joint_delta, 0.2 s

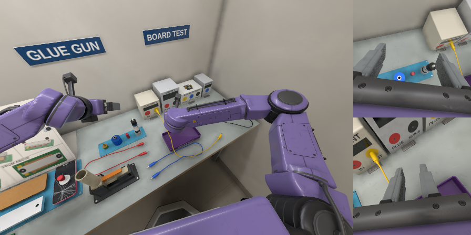R joints 103 37 74 120 15 99 69, 548 -102 876, 74 -11 -66, -15 -99 0, 30. L joints 115 64 85 128 44 84 37, 533 188 1007, 74 -11 -67, -14 -99 0, 94. Torso joints 619. Base. Head -13 48. Camera 127 -18 1333, 65 -15 -74, -23 -97 0

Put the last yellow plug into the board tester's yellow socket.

R537524458562470631564500 B500500500
